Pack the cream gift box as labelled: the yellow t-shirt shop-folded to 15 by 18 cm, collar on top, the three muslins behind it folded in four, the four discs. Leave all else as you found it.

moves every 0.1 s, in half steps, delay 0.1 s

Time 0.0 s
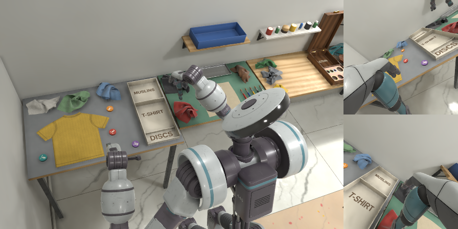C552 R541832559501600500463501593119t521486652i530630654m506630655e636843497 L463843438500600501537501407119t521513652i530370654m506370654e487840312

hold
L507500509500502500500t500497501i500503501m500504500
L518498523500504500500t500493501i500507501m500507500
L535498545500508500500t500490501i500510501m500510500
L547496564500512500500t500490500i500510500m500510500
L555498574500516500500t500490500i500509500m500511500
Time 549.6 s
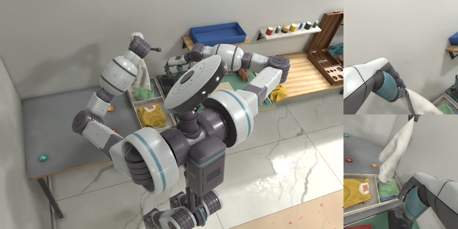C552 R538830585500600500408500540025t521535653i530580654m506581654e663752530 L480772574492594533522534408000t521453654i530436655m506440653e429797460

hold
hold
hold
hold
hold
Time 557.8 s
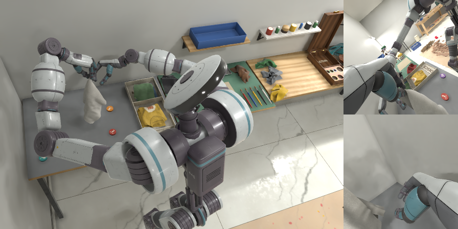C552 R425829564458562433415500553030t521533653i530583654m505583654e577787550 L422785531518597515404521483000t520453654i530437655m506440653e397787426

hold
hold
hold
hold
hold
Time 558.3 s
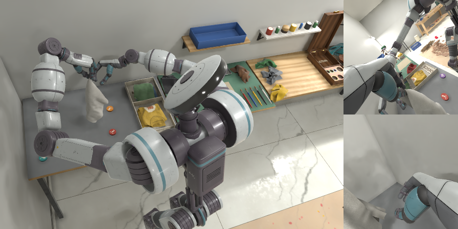C552 R425829564458562433416500554030t521533653i530583654m505583654e577787550 L422785531518597514404521482000t520453654i530437655m506440653e397787426

hold
hold
hold
hold
hold
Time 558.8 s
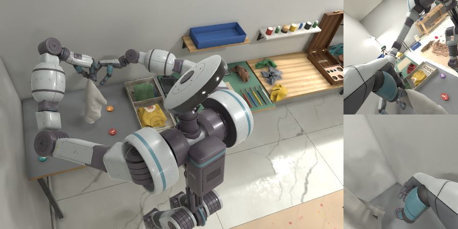C552 R425829564458562433416500554030t521533653i530583654m505583654e577787550 L422785531518597514404521482000t520453654i530437655m506440653e397787426

hold
hold
hold
hold
hold
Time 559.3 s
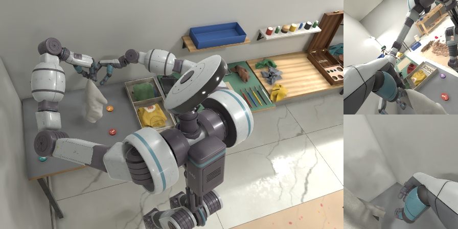C552 R425829564458562433416500554030t521533653i530583654m505583654e577787550 L422785531518597514404521482000t520453654i530437655m506440653e397787426

hold
hold
hold
hold
hold
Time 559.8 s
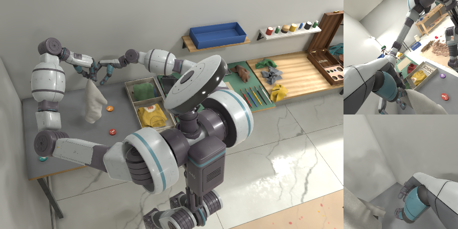C552 R425829564458562433416500554030t521533653i530583654m505583654e577787550 L422785531518597514404521482000t520453654i530437655m506440653e397787426

hold
hold
hold
R492504493502494498500t500498500i500501500m500502500
R485508485506488498500t500495500i500505500m500505500
R474512476512480495500t500492500i500508500m500508500
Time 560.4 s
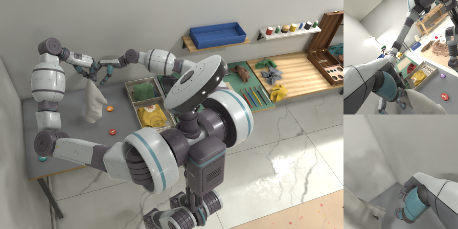C552 R424830563461563433413500550034t521531653i530585654m505586654e575788549 L422785531518597514404521482000t520453654i530437655m506440653e397787426

R468516472517474493500t500492500i500508500m500508500
R462514467521470493500e432482497
R464516467521470493500
R464514469521470493500
R466516467519472491500
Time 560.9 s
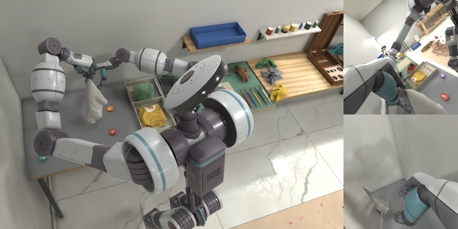C552 R417834556479574436405498530050t521523653i530593654m505593654e559785548 L422785531518597514404521482000t520453654i530437655m506440653e397787426

R472514472515476493500
R479510480512482495500
R489504491
hold
hold
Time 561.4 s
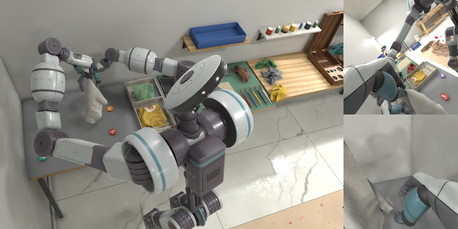C552 R412836551492581442401500515050t521523653i530593654m505594654e549783546 L422785531518597514404521482000t520453654i530437655m506440653e397787426

hold
hold
hold
R498502494500498500500
R499504488500496500500
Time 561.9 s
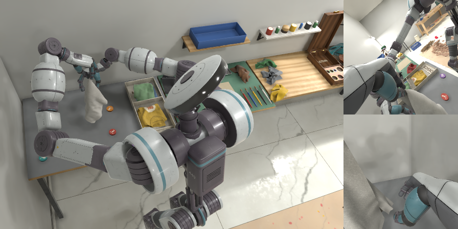C552 R412836551492581442401500514050t521523653i530593654m505594654e549783546 L422785531518597514404521482000t520453654i530437655m506440653e397787425

R497508480500492500500
R496508476500490500500
R494508473500490500500
R494508473500490500500
R494508473500490500500
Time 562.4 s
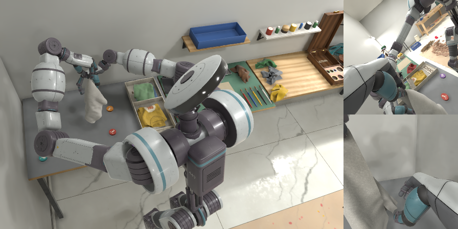C552 R412838546496581441400500508050t521523653i530593654m505594654e547785544 L422785531518597514404521482000t520453654i530437655m506440653e397787425

R496508474500490500500
R497506480500492500500
R497506486e492498499
R498504494500498500500
R500502498
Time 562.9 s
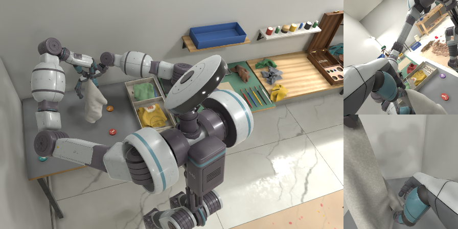C552 R411840541499581441400500501050t521523653i530593654m505594654e544785543 L422785531518597514404521482000t520453654i530437655m506440653e397787426

hold
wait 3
Rt501503500m500499500
Rt501506500i500496500m500495500
hold
R500500498t500504500i500496500m500495500
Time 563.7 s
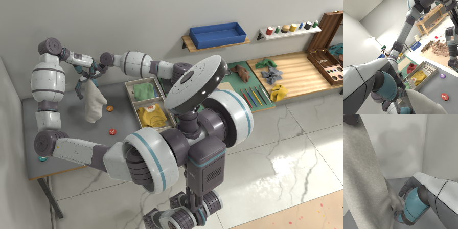C552 R411840541500581441400500501041t522528653i530590654m505590654e544785543 L422785531518597514404521482000t520453654i530437655m506440653e397787426

Rt500503500i500496500m500495500
Rt500503500i500496500m500495500
Rt500503500i500496500m500495500
Rt500504500i500496500m500495500
Ri500496500m500495500
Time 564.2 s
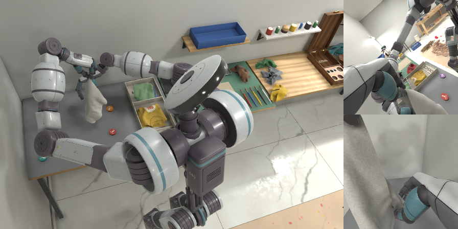C552 R411840540500581441400500501029t522533653i530583654m505581654e545785543 L422785531518597514404521482000t520453654i530437655m506440653e397787426

Rt500504500i500496500m500495500
Rt500504500i500496500m500495500
Rt499504500i500496500m500495500
Rt499504500i500496500m500495500
Rt500504500i500496500m500495500
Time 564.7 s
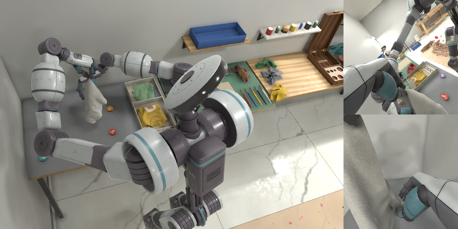C552 R411840540500581441400500501017t521538653i530578654m506574655e545785543 L422785531518597514404521482000t520453654i530437655m506440653e397787426

Rt500504500i500496500m500495500
Rt500504500i500496500m500495500
Rt500504500i500496500m500495500
Rt500505500i500496500m500495500
Rt500505500i500496500m500494500
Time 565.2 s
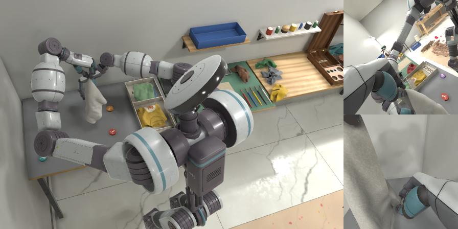C552 R411840540500581441400500501004t522544653i530572654m505566655e545785543 L422785531518597514404521482000t520453654i530437655m506440653e397787426

Rt500505500i500495500m500494500
Rt500505500i500495500
Rt500506500i500495500
Rt500502499i500494499
Ri500492499
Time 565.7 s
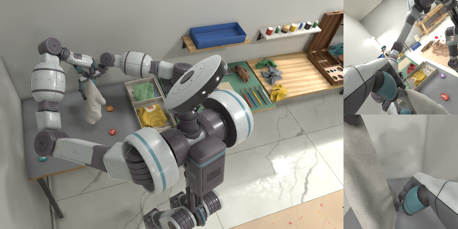C552 R411840540500581441400500501000t521546655i530567656m505563656e545785543 L422785531518597514404521482000t520453654i530437655m506440653e397787426

Rt501515496i500491497m501494497
Rt502528491i499486494m501491495
Rt504538484i499480489m501488493
hold
Ri500477490
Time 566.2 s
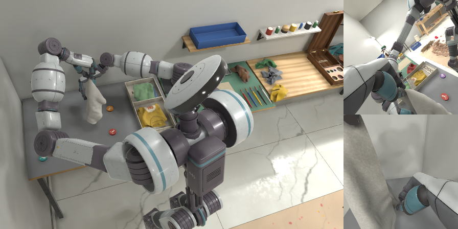C552 R411840540500581441400500501000t519550654i527568655m503561655e545785543 L422785531518597514404521482000t520453654i530437655m506440653e397787426

Rt506534485
R500500498
Rm502495497
hold
hold
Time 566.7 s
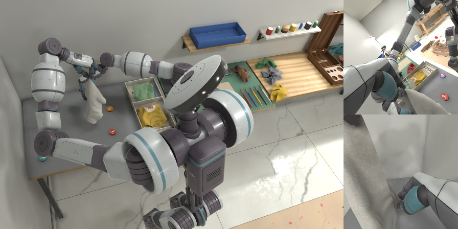C552 R411840540500581441400500501000t520553653i531567656m505557653e545785543 L422785531518597514404521482000t520453654i530437655m506440653e397787426

R500500498
Rm501493496
hold
hold
R500500498m502494497
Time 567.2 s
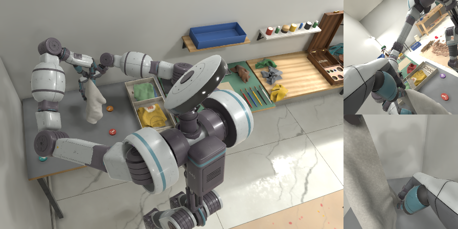C552 R411840540500581441400500501000t520553653i531567656m505556652e545785544 L422785531518597514404521482000t520453654i530437655m506440653e397787426

hold
hold
hold
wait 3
R498492506502500500500 L505498492502500502500
R495480512506498500500 L507496482
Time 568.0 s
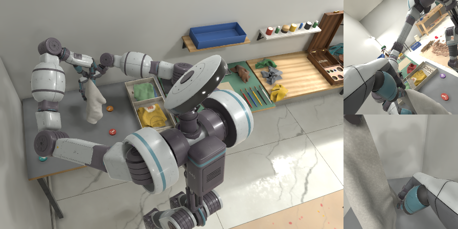C552 R411839540500581442400500501000t520553653i531567656m505557653e545785544 L422785530517597515404520483000t520453654i530437655m506440653e397787425

R493466520512498501500 L512494471506498504500
R492458522514498499500 L517494463508496505500
R494454522516500499500 L519496457508496505500
R495452520516500499500 L519498457508498503500
R497458514516498501500e505460516 L517500459508500503500
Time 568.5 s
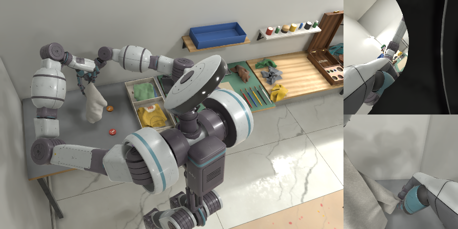C552 R409829546500588453400500500000t520553653i531567656m505557653e544777546 L426784521513597522403517481000t520453654i530437655m506440653e395791415

R499458508516498501500 L519502461508500505500
R502460502516498499500 L519506459508504505500
R504458498516498499500 L519510457508508505500
R504458498516498501500 L517518457508510505500e495512456
R504460498516498501500 L517526457506510504500e497512454
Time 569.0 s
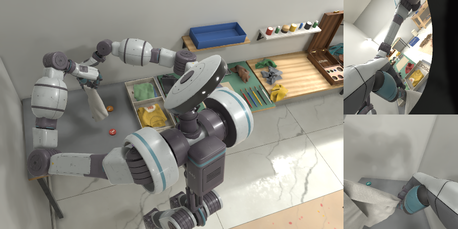C552 R410820547501593464400500498000t520553653i531567656m505557653e546768550 L430786512510596528402514486000t520453654i530437655m506440653e394795404

R504460498516500501500 L517530459506510504500
R504464498514500499500 L517530459506510504500
R506468498514498499500 L517532461506508504500
R506468498512496501500 L517532465504506502500
R509472493512496501500 L516532467504502502500
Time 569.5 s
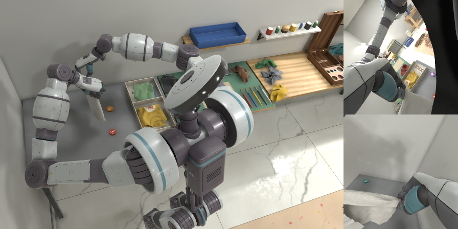C552 R411811547501597477400500496000t520554653i531567656m505557653e549761553 L435794502508594532401511494000t520453654i530437655m506440653e394799392

R509474489510498501500e511472509 L516534469502500502500
R511474485510498499500 L516536471502500502500
R513476483510496499500 L516538473502500502500
R511482485 L514534477502500502500
R509488489504498500500 L509524483502500502500
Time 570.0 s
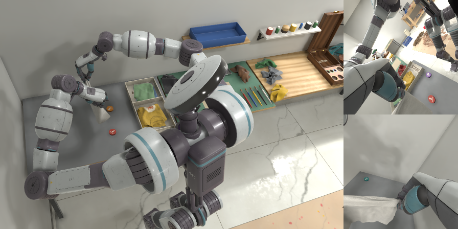C552 R414806544501599485400500494000t520554653i531567656m505557653e552755554 L438802496506594534401509494000t520453654i530437655m506440653e395803382

L505512492
hold
R500500502500500500500
R500500502
L500500498
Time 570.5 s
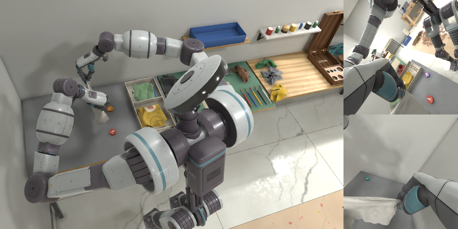C552 R415805543501599486400500494000t520554653i531567656m505557653e553754555 L439804495506594535401508494000t520453654i530437655m506440653e396803381

hold
hold
hold
hold
hold
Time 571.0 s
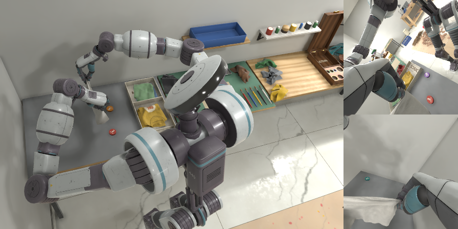C552 R415805543501599486400500494000t520554653i531567656m505557653e553754555 L439804495506594535401508494000t520453654i530437655m506440653e396803380

hold
R496510504 L498508500494502504500
R494522504 L496520502490504505500
R490536503 L492534503483508509500
R486546503 L488542501479510511500
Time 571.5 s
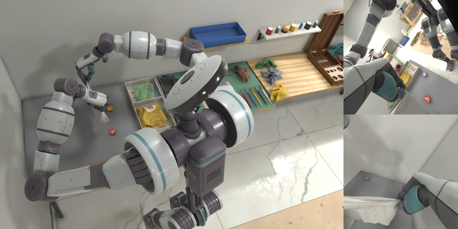C552 R414808543501599486400500494000t521554653i531567656m505557653e552756554 L438808494503596529400505497000t520453654i530437655m506440653e396803383

R480550499500500502500e484522493 L484546499479510511500
R476552494500502504500 L478550494483506509500
R473548492500502506500 L473548490485502507500
R469548488499502508500 L469546488488498505500
R467548486499500508500 L465546485488498505500
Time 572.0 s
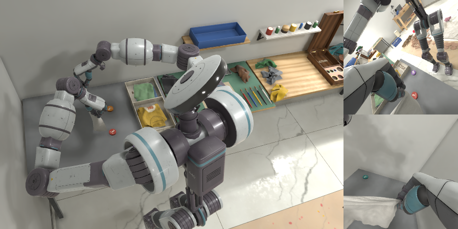C552 R408821541498599485400497494000t521554653i531567656m505557653e548763552 L432820493498599516400498501000t519453654i530437655m506439653e395802386

R465548487499502508500 L463548485490498505500
R463548489499502508500 L463546487492498505500
R463546487499502508500e473526482 L465546487492500505500
R463546487499502508500 L463544485494500504500
R461540487 L461542483494500504500
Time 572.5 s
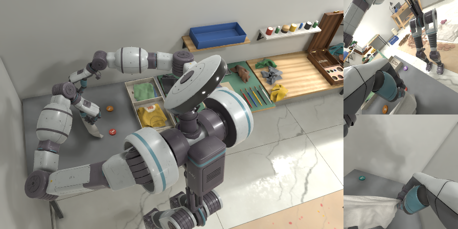C552 R399832537491598485401491495000t521554653i531567656m505557653e541771547 L423831489494599509400494501000t519453654i530437655m506439653e395802383

R463544485500502506500 L459542481494498504500
R461542485501502508500 L459542483494500504500
R461542487501502508500 L459540483494500504500
R461542485499502508500 L461542483494500502500
R461540485499502508500 L459542483494498502500
